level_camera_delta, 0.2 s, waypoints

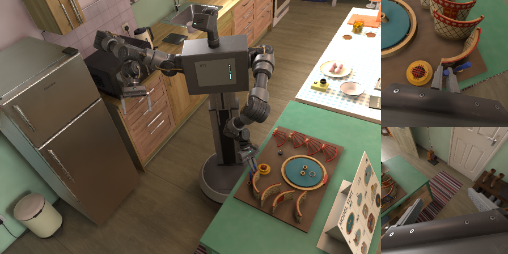R -403 897 1057, 6 64 -77, -94 -22 -26, 110. L 151 1349 978, 26 80 -54, -90 0 -43, 10. Base. Camera 1437, -11 70 71, 99 15 0

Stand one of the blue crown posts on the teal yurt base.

R500500500500500500500 L500492500500500500490 B500500500
